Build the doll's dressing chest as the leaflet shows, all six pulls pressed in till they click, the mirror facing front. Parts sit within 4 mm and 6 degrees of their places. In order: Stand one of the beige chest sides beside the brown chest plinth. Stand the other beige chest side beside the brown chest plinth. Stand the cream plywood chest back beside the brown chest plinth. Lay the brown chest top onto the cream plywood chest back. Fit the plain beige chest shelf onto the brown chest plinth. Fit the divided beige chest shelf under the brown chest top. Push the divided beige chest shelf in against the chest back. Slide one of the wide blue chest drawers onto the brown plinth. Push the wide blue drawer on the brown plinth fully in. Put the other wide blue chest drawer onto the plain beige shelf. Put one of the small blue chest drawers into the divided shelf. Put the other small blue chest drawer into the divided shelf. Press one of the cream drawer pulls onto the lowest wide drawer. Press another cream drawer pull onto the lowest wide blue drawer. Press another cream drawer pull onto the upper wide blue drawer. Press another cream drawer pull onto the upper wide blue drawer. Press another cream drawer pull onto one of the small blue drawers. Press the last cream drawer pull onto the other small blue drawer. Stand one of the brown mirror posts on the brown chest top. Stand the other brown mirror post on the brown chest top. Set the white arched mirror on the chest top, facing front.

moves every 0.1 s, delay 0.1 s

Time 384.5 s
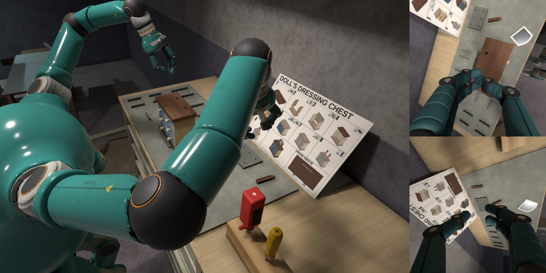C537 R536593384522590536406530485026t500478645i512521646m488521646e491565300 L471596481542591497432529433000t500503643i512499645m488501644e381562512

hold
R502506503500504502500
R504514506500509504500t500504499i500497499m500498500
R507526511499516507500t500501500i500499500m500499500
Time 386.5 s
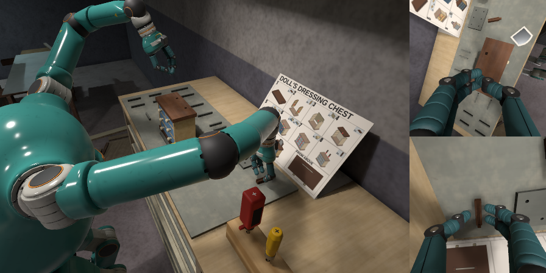C537 R552659409507600504464499593024t500479646i512520647m488520647e508584346 L471596481542591497432529433000t500503643i512499645m488501644e382562512

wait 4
R500505500
R500511500
R500514500
R500511500
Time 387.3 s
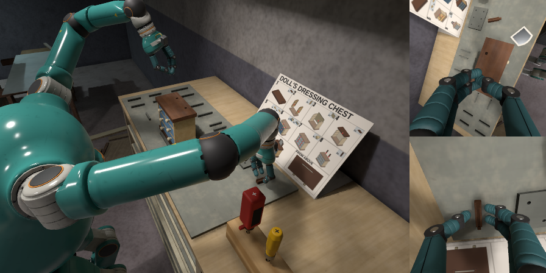C537 R552662409507600504464499593024t500479646i512520647m488520647e508586347 L471596481542591497432529433000t500503643i512499645m488501644e381562512

R500507500
hold
hold
Rt500505500i500495500m500495500
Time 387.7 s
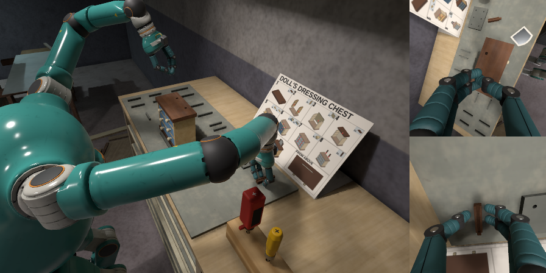C537 R552664409507600504464499593024t500479646i512520647m488520647e508587347 L471596481542591497432529433000t500503643i512499645m488501644e381562512

Rt500506500i500494500m500494500
Rt500506500i500494500m500494500
Rt500506500i500493500m500494500
Rt500506500i500493500m500494500
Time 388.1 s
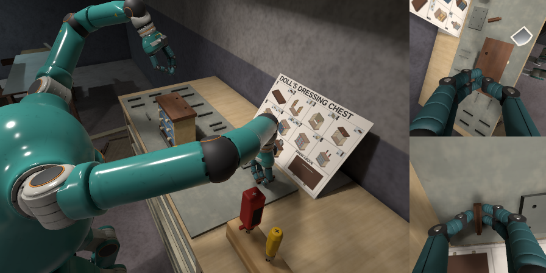C537 R552664409507600504464499593013t500485646i512515648m488514647e508586347 L471596481542591497432529433000t500503643i512499645m488501644e381562512

Rt500501500i500493499m500499500
Rt500505498i500494498m500496498
Rt500512494i500490495m500490495
Rt500520490i500485493m500485493
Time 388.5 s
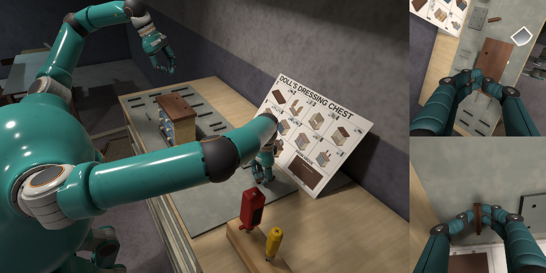C537 R552664409507600504464499593010t500486646i512513648m488513647e508586347 L471596481542591497432529433000t500503643i512499645m488501644e382562512

Rt500521490i500484493m500484494
R500500500t500520490
R500497500
R500494500m500484493
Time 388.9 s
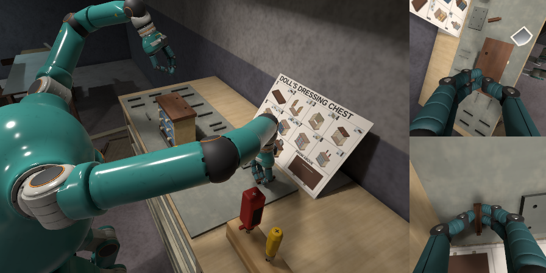C537 R552664409507600504464499593008t500487645i512513647m488513647e508586347 L471596481542591497432529433000t500503643i512499645m488501644e382562512

R500486501t500519491
R500480501
R500479501
R500483500
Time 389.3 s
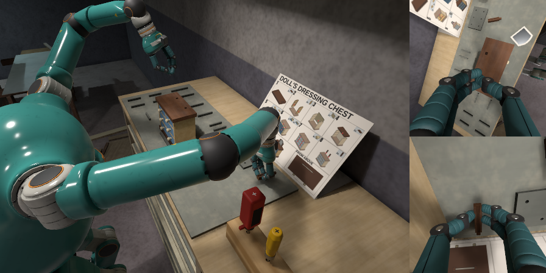C537 R552657409507600504464499593008t500487645i512513647m488512647e508583346 L471596481542591497432529433000t500503643i512499645m488501644e382562512

R500490500
R500497500
Re499497502
hold
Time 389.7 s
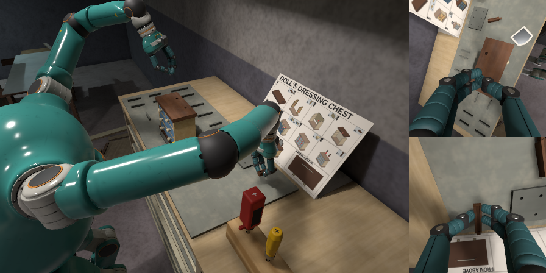C537 R552654409507600504464499593008t500487645i512513647m488512647e507582346 L471596481542591497432529433000t500503643i512499645m488501644e382563512

hold
hold
B500499498
B499497495
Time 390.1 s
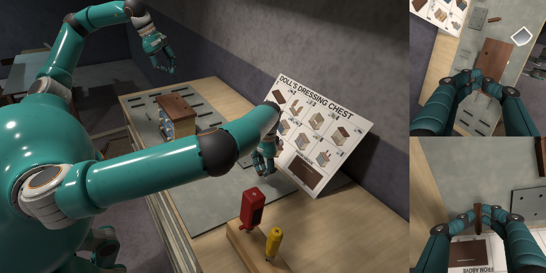C537 R552654409507600504464499593008t500487645i512513647m488512647e507581346 L472596480542591497432529433000t500503643i512499645m488501644e382563512

B499497495
hold
hold
hold
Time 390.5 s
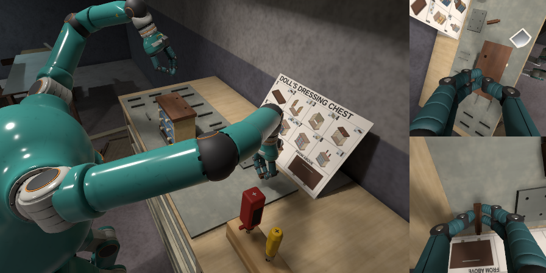C537 R553654406507600504465499594008t500487645i512513647m488512647e507582344 L473596479542591497431529433000t500503643i512499645m488501644e383563511

hold
hold
hold
hold
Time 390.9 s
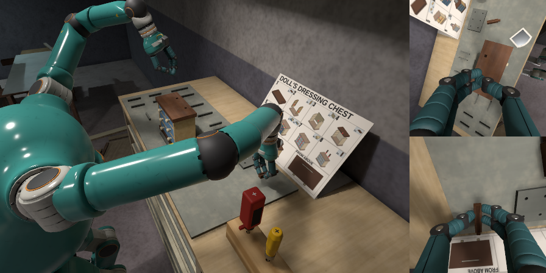C537 R553654406507600504465499594008t500487645i512513647m488512647e507582344 L473596479542591497431529433000t500503643i512499645m488501644e383563511

R496496505502503502500 L499502502
R490491510505506504500 L498503504
R481484519510510507500 L498504507
R474477527513515509500 L497504510
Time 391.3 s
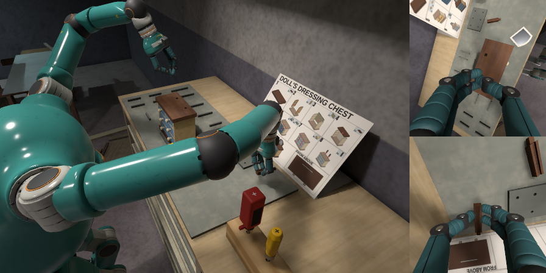C537 R548650411502599511473490596008t500487645i512513647m488512647e507581343 L472597480541591497431529433000t500503643i512499645m488501644e382564511

R467471534516519513500e497490491 L496505512
R462467539519521516500e498490491 L494506515
R461466540519521518500e498492491 L493508520
R460467540518520519500e499495493 L492509523
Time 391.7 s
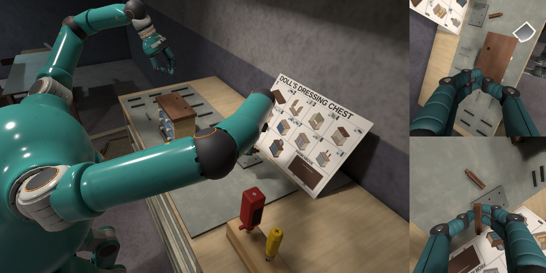C537 R533637427488592537507464593008t500487645i512513647m488512647e506577339 L470599487542591497431529433000t500503643i512499645m488501644e378566513

R460467541517520521500e499496496 L491511528
R460467542517519523500 L489512531
R458471543516518525500 L488513533
R457475544515516526500 L488512532
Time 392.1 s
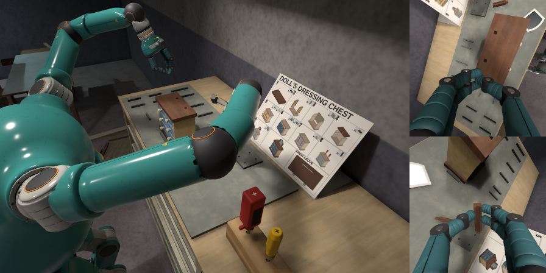C537 R515623445474574562546453575008t500487645i512513647m488512647e506576338 L465604500541591497431529433000t500503643i512499645m488501644e370571515

R456479546514515527500e506522509 L490512530
R456483546513513528500e508531513 L491511527
R455485547513511530500e506536519 L492511523
R456484547513510530500e503535524 L493512520
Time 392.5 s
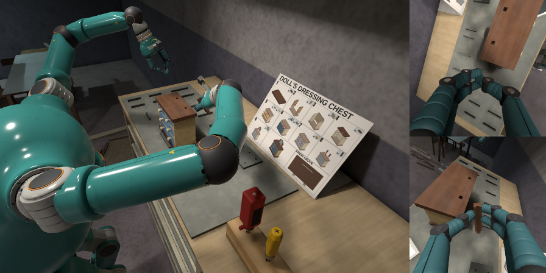C537 R496614466463547580576466555008t500487645i512513647m488512647e508587345 L461609512541591497431529433000t500503643i512499645m488501644e365575515

R456485546512508529500e500537529 L495517515
R459486542511506528500e497538532 L496520510
R467495534508504524500e495536529 L498520505
R476499526507503518500e494532522 L499515503
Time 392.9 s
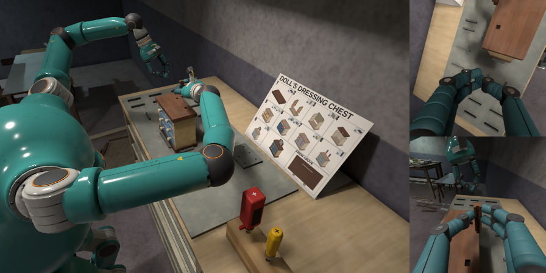C537 R479607484457519588589493545008t500487645i512513647m488512647e507602357 L459617516541591497431529434000t500503643i512499645m488501644e362577515

R487509514504502510500e496527512 L499511502
R495515504e498520504 L499507501
R499510500 L500503500
hold
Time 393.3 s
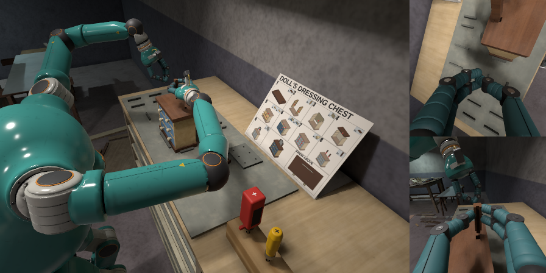C537 R475611487458512590590500543008t500487645i512513647m488512647e506610360 L459620517541591497431529434000t500503643i512499645m488501644e361578515

hold
hold
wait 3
R500500499498501499500
R500500498497501498500
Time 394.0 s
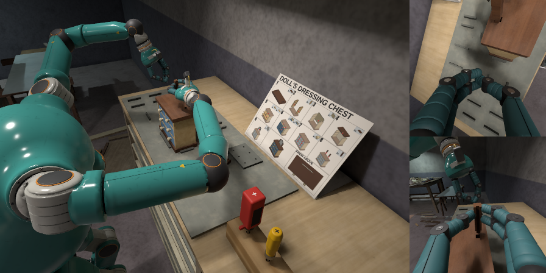C537 R475612487458514590591500542008t500487645i512513647m488512647e506609360 L459621517541591497431529433000t500503643i512499645m488501644e361578515

R500499498496501498500m500483492
R500500498496502498500
R500500498
hold
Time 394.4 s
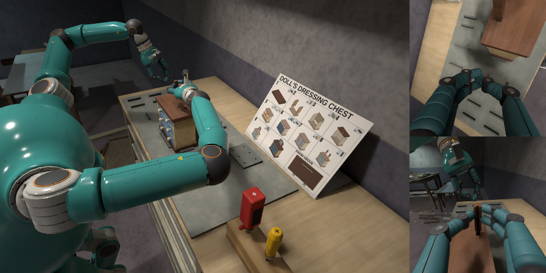C537 R475612486460519590591499541008t500487645i512513647m488512647e507602359 L459621517541591497431529434000t500503643i512499645m488501644e361578516

hold
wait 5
R500501501
R500502501
R500503500
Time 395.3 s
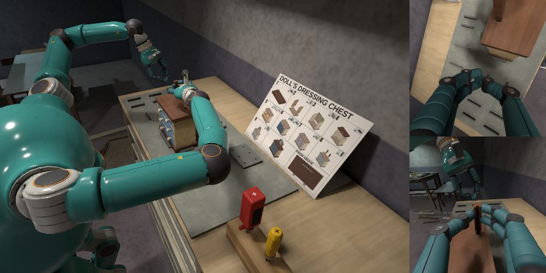C537 R475612486460519590591499541008t500487645i512513647m488512647e506603359 L459621517541591497431529434000t500503643i512499645m488501644e361578516

R500503500
R500504500
R500505500
R500505500
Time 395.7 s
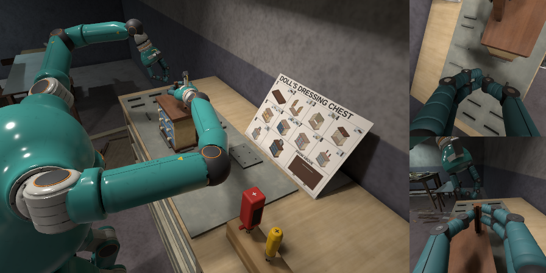C537 R475614486460519590591499540008t500487645i512513647m488512647e507604359 L459621517541591497431529434000t500503643i512499645m488501644e361578515

R500505500
R500505500
R500505500
hold
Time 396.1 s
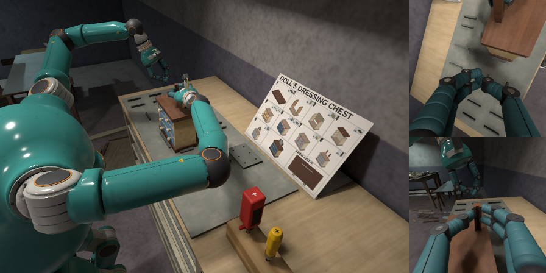C537 R475616486460519590591499540008t500487645i512513647m488512647e506606359 L459621517541591497431529434000t500503643i512499645m488501644e361578515

hold
Rt500514494i500489496m500487495
Rt500505498i500496498m500496498
Rt500499500i500501500m500501500
Rt500498500i500502500m500502500
Rt500497500i500503500m500503500
